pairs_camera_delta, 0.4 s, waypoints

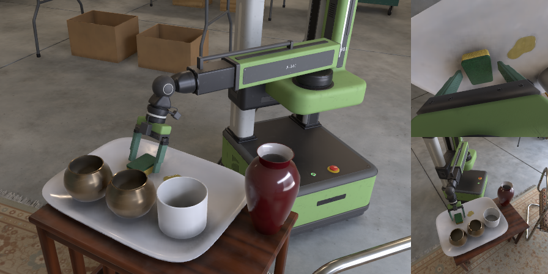R -199 85 1374, -27 94 19, 78 33 -53, 98. Camera 1253, 2 -86 -51

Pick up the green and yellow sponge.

position x=-1 y=+3 z=+2 rotation rx=-0.1 ry=+0.0 rz=+0.0 grip=-18
